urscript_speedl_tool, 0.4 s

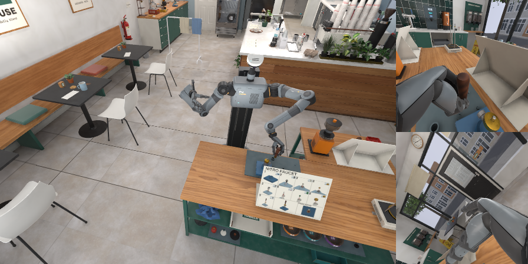R 49 800 1233, 86 -1 -51, -51 10 -86, 96, tips 17 -13 122, 29 106 123, 6 107 125, -18 107 121. L 615 1146 1034, -23 77 -60, -93 0 37, 13, tips 17 -31 123, 25 -60 125, 6 -61 124, -14 -42 57. Base. Camera 1315, 0 67 75, 100 0 0

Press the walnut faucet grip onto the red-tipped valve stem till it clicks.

speedl(in_tool([0.000, 0.000, 0.000, 0.00, 0.00, 0.00]), a=5) # right
rq_move(0) # right
set_thumb([0.000, 0.000, 0.000]) # right
set_index([0.000, 0.000, 0.000]) # right
set_middle([0.000, 0.000, 0.000]) # right
set_ring([0.000, 0.000, 0.000]) # right
speedl(in_tool([0.075, 0.103, -0.006, -0.28, -0.01, 0.35]), a=5) # left
rq_move(255) # left
set_thumb([0.000, 0.000, 0.000]) # left
set_index([0.000, 0.000, 0.000]) # left
set_middle([0.000, 0.000, 0.000]) # left
set_ring([0.000, 0.000, 0.000]) # left
set_base([0.000, 0.000, 0.000])
